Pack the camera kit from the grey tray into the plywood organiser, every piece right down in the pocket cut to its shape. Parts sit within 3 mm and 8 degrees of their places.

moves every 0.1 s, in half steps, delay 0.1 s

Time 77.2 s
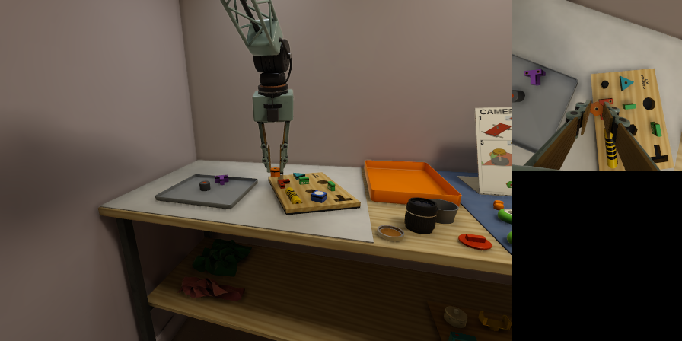C517 R519564457503598520599500484030e477435338

R592504444498526500500
R587508447498526498500
R573516457498522498500
R554522467498518498500
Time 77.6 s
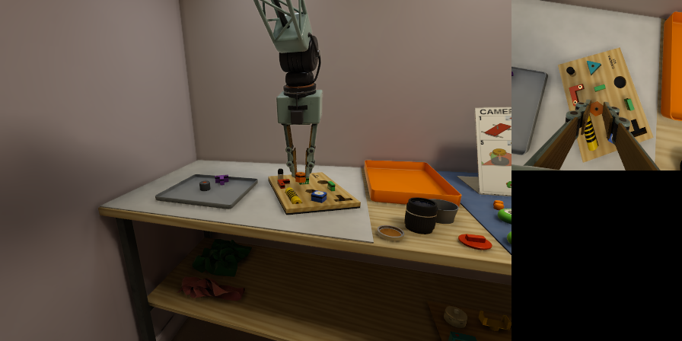C517 R537566445506598520594501466030e487432332

R528528484498510498500
R507524495
R498514500
hold
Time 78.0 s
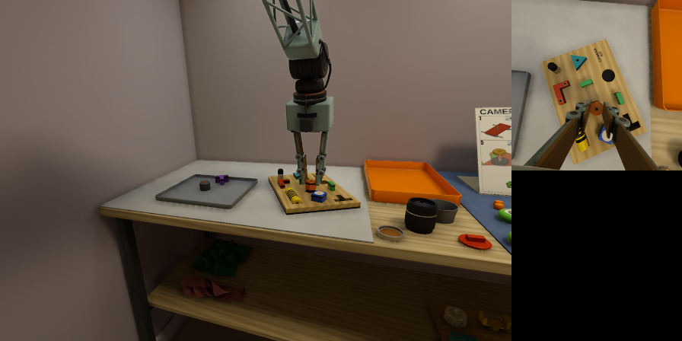C517 R541571443508598519592500462030e489434332

hold
hold
hold
R502504500
R502508502502502500500
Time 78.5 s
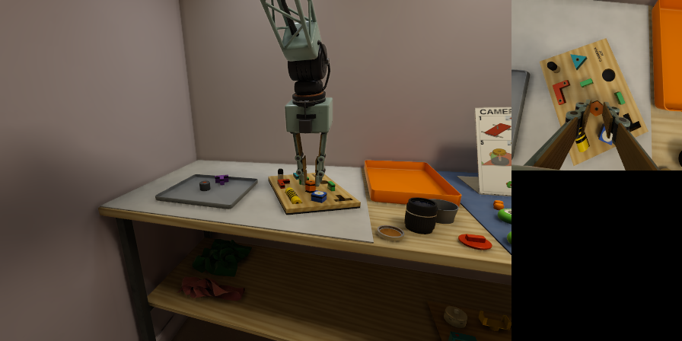C517 R541571443508598519592500462030e489434333

R500510502
R500510500
R500510498
R500514498
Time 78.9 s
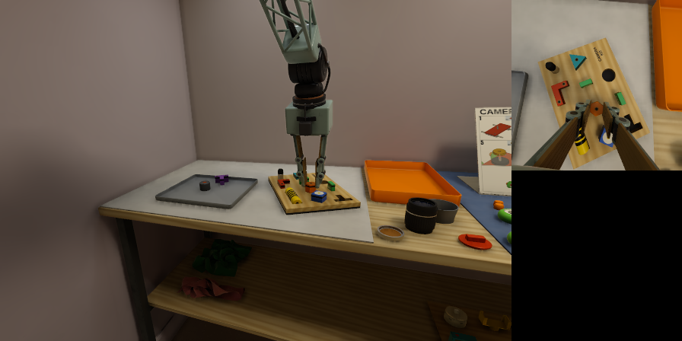C517 R541573443508598519592500461030e489435333

R500514500
R500510500
R500506500
hold
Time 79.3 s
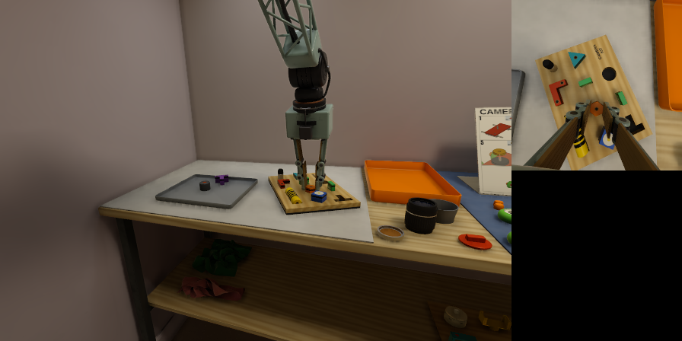C517 R541576443508598519592500461030e489436333

hold
R500500500500500500510
R500500500500500500507
hold
hold
